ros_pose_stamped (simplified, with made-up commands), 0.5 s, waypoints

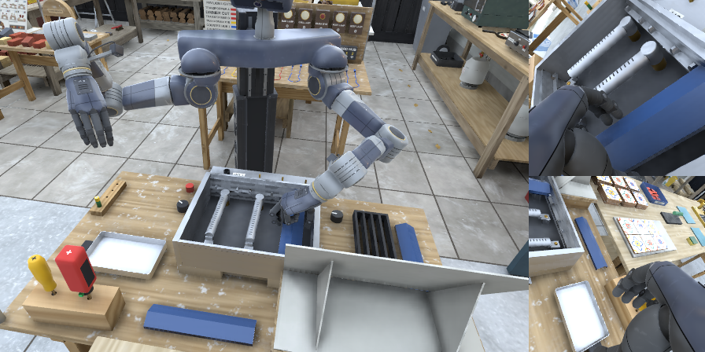R 330 -462 332, 0 0 -100, 94 34 0, 63, tips 15 8 125, 21 86 126, 4 85 125, -13 86 122, -27 88 109. L 486 3 102, 2 0 -100, 34 94 1, 66, tips 14 -6 125, 24 -87 126, 6 -87 125, -10 -41 60, -22 -40 55. Base. Camera 1106 -228 761, -77 18 -61, 20 98 4
right_pose: {position: {x: 0.3301, y: -0.4617, z: 0.3317}, orientation: {x: -0.576, y: -0.817, z: 0.000, w: 0.001}}
right_gripper: {position: 0.0625}
right_thumb: {thumb_x: 0.0150, thumb_y: 0.0079, thumb_z: 0.1246}
right_index: {index_x: 0.0207, index_y: 0.0857, index_z: 0.1258}
right_middle: {middle_x: 0.0042, middle_y: 0.0852, middle_z: 0.1254}
right_ring: {ring_x: -0.0127, ring_y: 0.0858, ring_z: 0.1216}
right_little: {little_x: -0.0273, little_y: 0.0882, little_z: 0.1092}
left_pose: {position: {x: 0.4864, y: 0.0030, z: 0.1021}, orientation: {x: 0.175, y: 0.985, z: 0.003, w: 0.007}}
left_gripper: {position: 0.0657}
left_thumb: {thumb_x: 0.0144, thumb_y: -0.0062, thumb_z: 0.1246}
left_index: {index_x: 0.0243, index_y: -0.0868, index_z: 0.1255}
left_middle: {middle_x: 0.0061, middle_y: -0.0870, middle_z: 0.1249}
left_ring: {ring_x: -0.0098, ring_y: -0.0406, ring_z: 0.0599}
left_little: {little_x: -0.0217, little_y: -0.0397, little_z: 0.0546}
base: {forward: 0.0000, left: 0.0000, turn_left: 0.000}

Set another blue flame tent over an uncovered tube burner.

right_pose: {position: {x: 0.3302, y: -0.4618, z: 0.3317}, orientation: {x: -0.576, y: -0.817, z: 0.000, w: 0.001}}
right_thumb: {thumb_x: 0.0151, thumb_y: 0.0075, thumb_z: 0.1246}
right_index: {index_x: 0.0207, index_y: 0.0859, index_z: 0.1259}
right_ring: {ring_x: -0.0127, ring_y: 0.0867, ring_z: 0.1216}
right_little: {little_x: -0.0271, little_y: 0.0878, little_z: 0.1092}
left_pose: {position: {x: 0.4866, y: 0.0030, z: 0.1426}, orientation: {x: 0.175, y: 0.985, z: 0.003, w: 0.007}}
left_gripper: {position: 0.0663}
left_thumb: {thumb_x: 0.0144, thumb_y: -0.0059, thumb_z: 0.1246}
left_index: {index_x: 0.0242, index_y: -0.0871, index_z: 0.1255}
left_middle: {middle_x: 0.0061, middle_y: -0.0873, middle_z: 0.1249}
left_ring: {ring_x: -0.0098, ring_y: -0.0403, ring_z: 0.0639}
left_little: {little_x: -0.0209, little_y: -0.0390, little_z: 0.0592}
base: {forward: -0.0003, left: -0.0001, turn_left: 0.000}
